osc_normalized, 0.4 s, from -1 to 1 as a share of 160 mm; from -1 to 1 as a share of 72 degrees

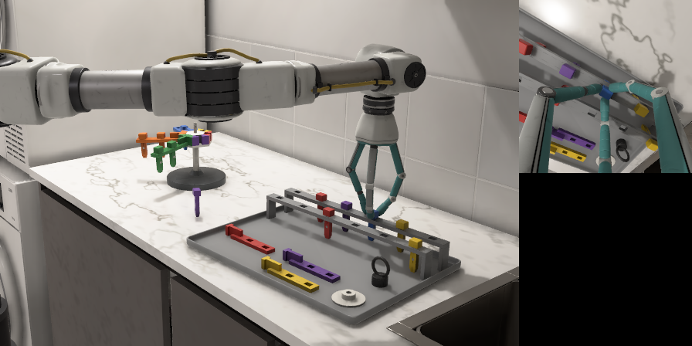R 648 -529 72, 0 0 -100, 9 -100 0, 14, tips 0 -13 198, 12 6 198, -12 6 198. Base. Camera -357 -1445 588, 59 75 -31, 79 -62 0

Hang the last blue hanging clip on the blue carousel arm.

[-0.004, 0.065, 0.426, 0.000, 0.000, 0.000, 1.00, 0.000, 0.000, 0.000, 0.000, 0.000, 0.000, 0.000, 0.000, 0.000, 0.000, 0.000, 0.000]
